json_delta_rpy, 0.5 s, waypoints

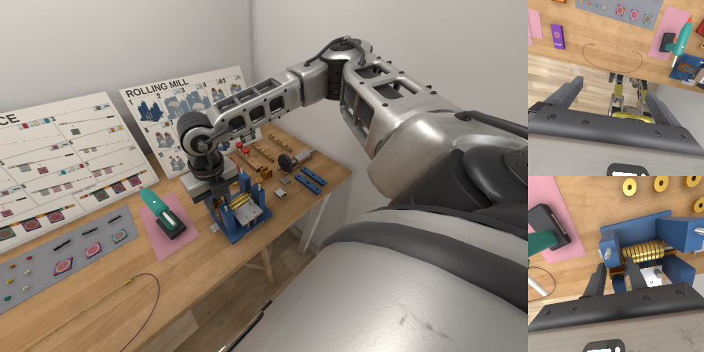R 377 -133 86, 0 0 -100, 0 -100 0, 36. L 342 207 352, 0 0 -100, 0 -100 0, 110. Base. Head -40 46. Camera 102 -52 464, 53 -45 -72, -64 -77 0

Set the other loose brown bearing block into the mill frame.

{"right": {"position": {"x": 0.5, "y": -2.6, "z": 36.3}, "rotation": {"roll": -0.1, "pitch": -0.2, "yaw": 0.0}}, "left": {"position": {"x": 0.2, "y": 0.1, "z": -0.1}}}
